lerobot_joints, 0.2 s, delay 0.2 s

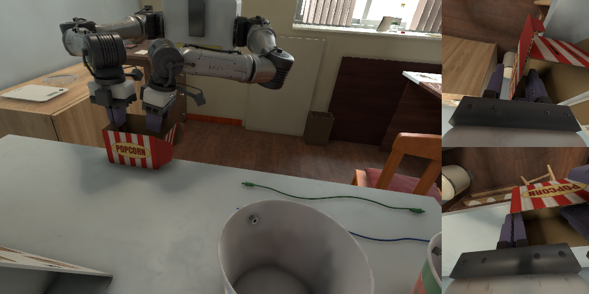R joints 88 14 -84 65 86 -94 50, 642 -66 950, 0 0 -100, 0 100 0, 2. L joints 81 17 -75 75 85 -90 -34, 610 28 941, 0 -21 -98, 100 0 0, 40. Torso joints 250. Base. Camera 1188 298 1250, -84 -14 -52, -19 98 5
{"right_j1.pos": 88.4, "right_j2.pos": 14.3, "right_j3.pos": -84.0, "right_j4.pos": 64.8, "right_j5.pos": 86.4, "right_j6.pos": -94.2, "right_j7.pos": 50.2, "right_grip.pos": 2, "left_j1.pos": 81.5, "left_j2.pos": 16.7, "left_j3.pos": -75.0, "left_j4.pos": 74.7, "left_j5.pos": 85.4, "left_j6.pos": -90.0, "left_j7.pos": -33.6, "left_grip.pos": 42, "t1.pos": 250.0, "forward.pos": 0.0, "left.pos": 0.0, "turn_left.pos": 0.0}

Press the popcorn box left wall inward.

{"right_j1.pos": 88.2, "right_j2.pos": 14.3, "right_j3.pos": -84.1, "right_j4.pos": 65.0, "right_j5.pos": 86.3, "right_j6.pos": -94.1, "right_j7.pos": 50.3, "right_grip.pos": 0, "left_j1.pos": 85.4, "left_j2.pos": 18.5, "left_j3.pos": -75.3, "left_j4.pos": 74.4, "left_j5.pos": 86.6, "left_j6.pos": -96.0, "left_j7.pos": -46.0, "left_grip.pos": 42, "t1.pos": 251.5, "forward.pos": 0.0, "left.pos": -0.1, "turn_left.pos": 0.0}
